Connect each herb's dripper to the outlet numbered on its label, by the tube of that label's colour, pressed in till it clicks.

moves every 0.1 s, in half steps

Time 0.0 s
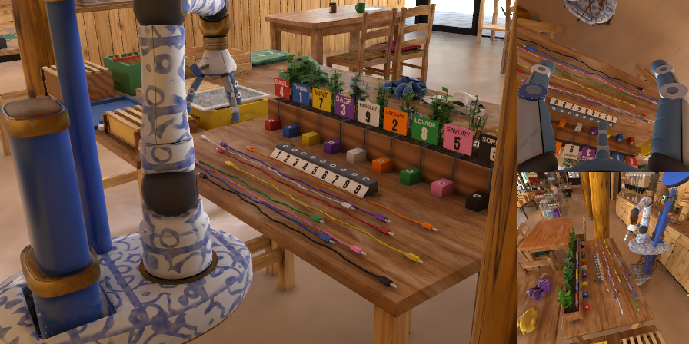C522 R476599598500600500450500586142t500418647i571541647m429541647e458529519

Rt500501500i499499500m501499500
Rt500505500i493496501m507496501
Rt500524506i476486506m524486506
Rt500532506i473484505m527484505
Rt500530504i473484503m527484503
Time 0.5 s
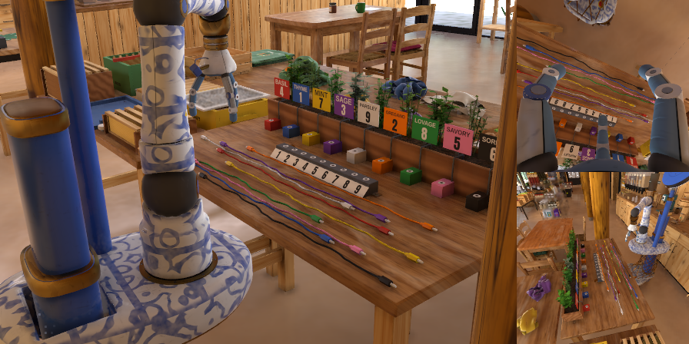C522 R476599598500600500450500586106t500438652i553530651m447530651e458529519

Rt500519500i473484499m527484499
Rt500513498i473485496m527485496
Rt500511497i479488495m521488495
Rt500513495
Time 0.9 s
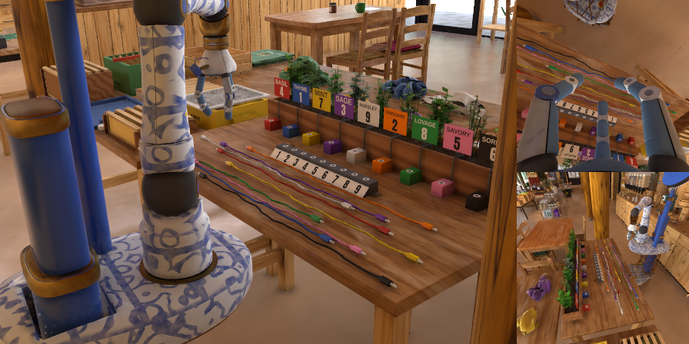C522 R476599598500600500450500586044t500461651i522513649m478512649e458529519

Rt500509496
hold
hold
hold
R500494500
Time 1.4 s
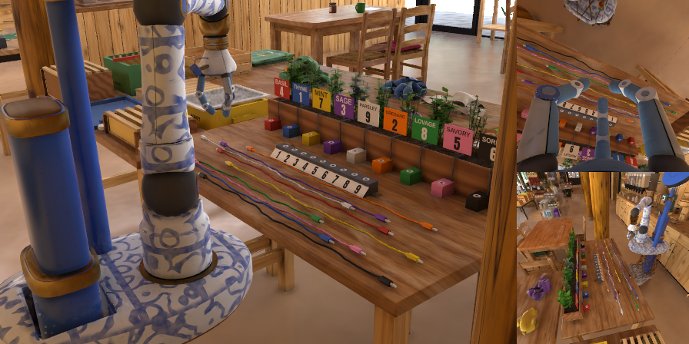C522 R476599598500600500450500586030t500470647i517510647m483510647e458529519

R500482500e500482500
R500466500e500464500
R500452500e500454500
R500444500e500456500
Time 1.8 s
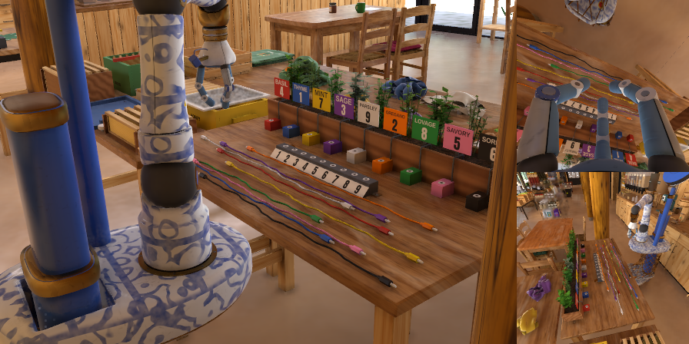C522 R475592598500600500450500586030t500470647i517510647m483510647e458523519

R501452499e500458500
R501458499e500458500
R500458500e500458500
R500462500e500458500
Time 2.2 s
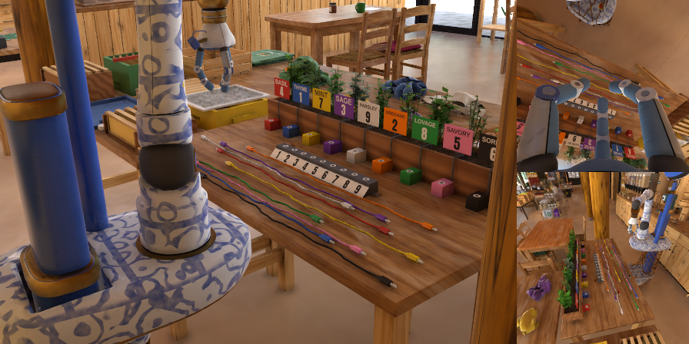C522 R476582598500600500450500586030t500470647i517510647m483510647e458514519

R500476500e500464500
R500492500
hold
hold
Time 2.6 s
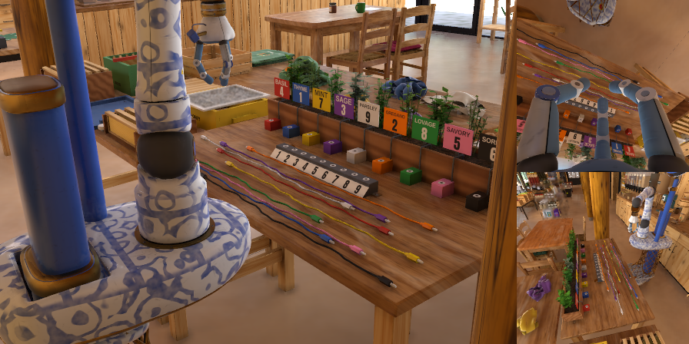C522 R476580598500600500450500586030t500470647i517510647m483510647e458509519

hold
hold
B501502500
B505509502
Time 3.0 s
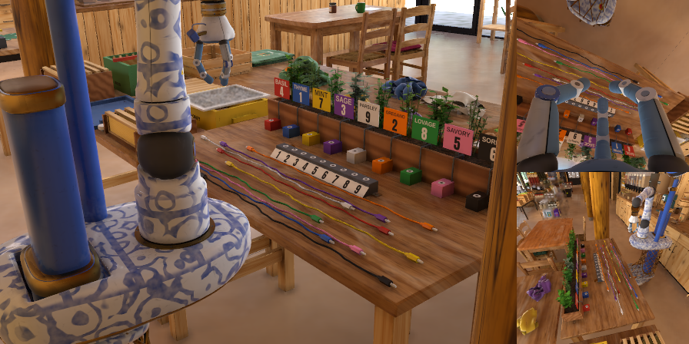C522 R476579598500600500450500586030t500470647i517510647m483510647e458509519

B512520504
B518531506
B523539507
B526546509
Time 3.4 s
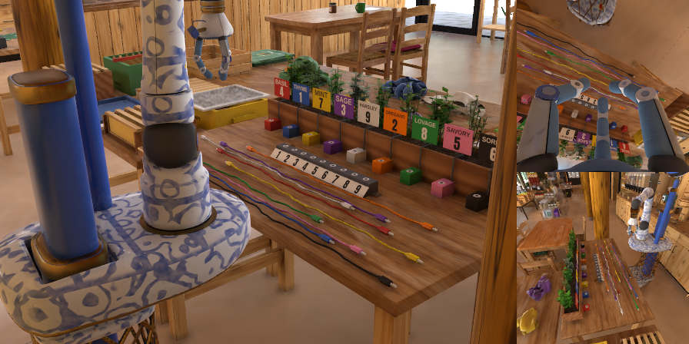C522 R474580612500600500448500586030t500470647i517510647m483510647e457509533

B530552510
B532557511
B533559511
B533558511
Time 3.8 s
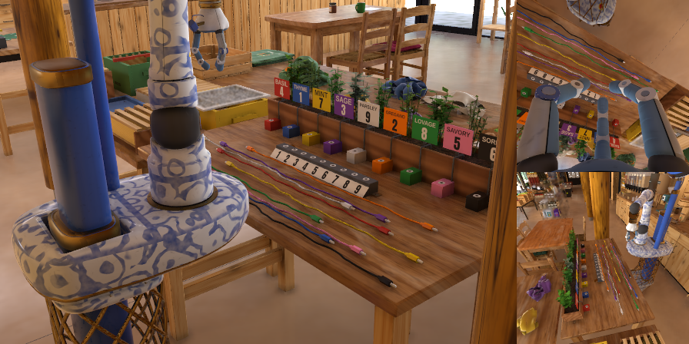C522 R469580644500600500445500584030t500470647i517510647m483510647e456509560

B532555510
B529551510
B525544508
B521537507
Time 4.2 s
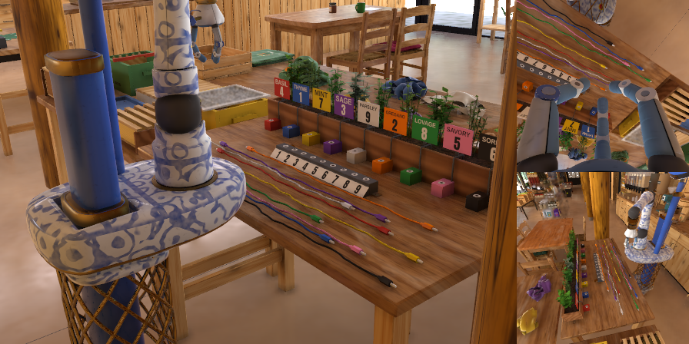C522 R465580668500600500443501582030t500470647i517510647m483510647e453509586

B516528505
B511518504
hold
hold
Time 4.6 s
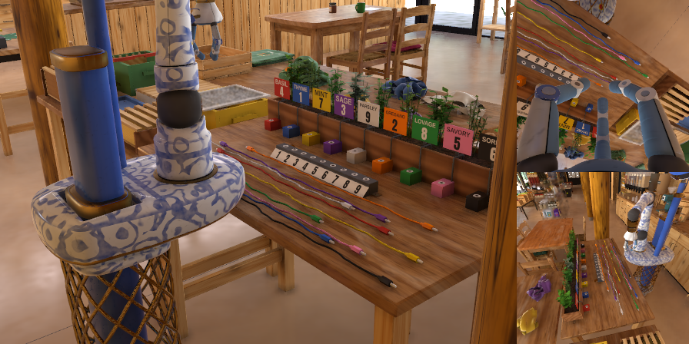C522 R463580676500600499442501582030t500470647i517510647m483510647e452509596

hold
hold
hold
hold
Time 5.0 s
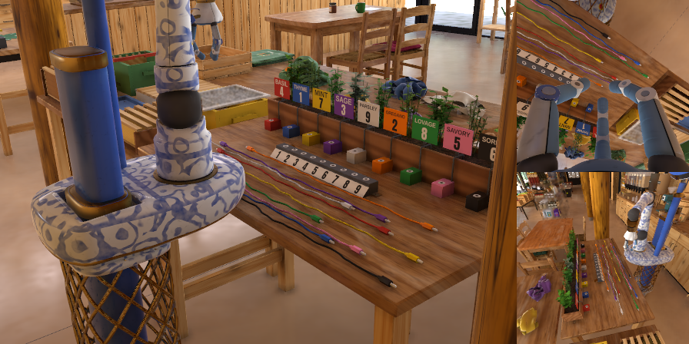C522 R464580675500600500442500582030t500470647i517510647m483510647e453509595

hold
R503506503500510500500
R504514507500520500500
R508522512500528500500
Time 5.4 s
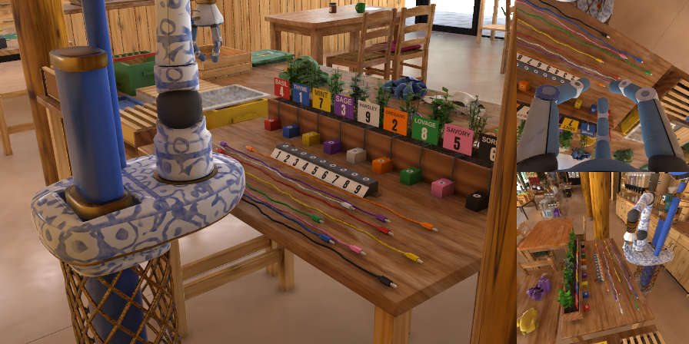C522 R464582676500600500450500587030t500470647i517510647m483510647e452509596

R509528513500536500500
R512532516500544500500
R510534518500548500500
R511536519500548500500
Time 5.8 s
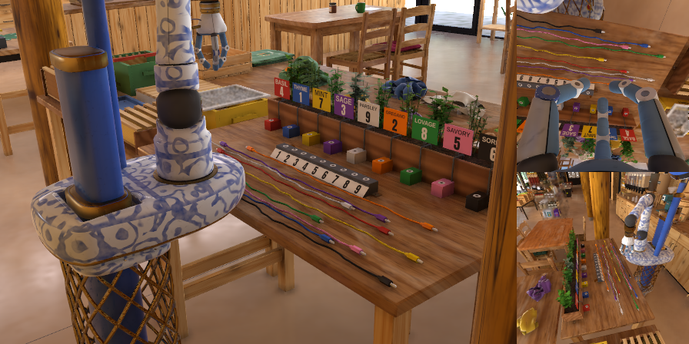C522 R466589680500600499480501598030t500470647i517510647m483510647e452510601

R510538518500548500500
R513536518500550500500
R513536518500550500500
R511536519500550500500
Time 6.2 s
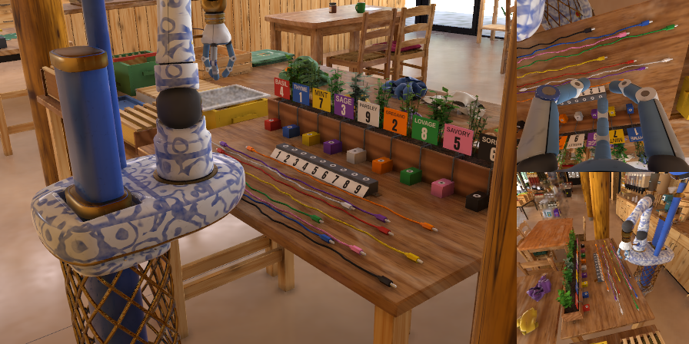C522 R469597684500600499517501599030t500470647i517510647m483510647e452512607

R510536518500548500500
R512536516500548500500
R513538518500548500500
R511536519500550500500
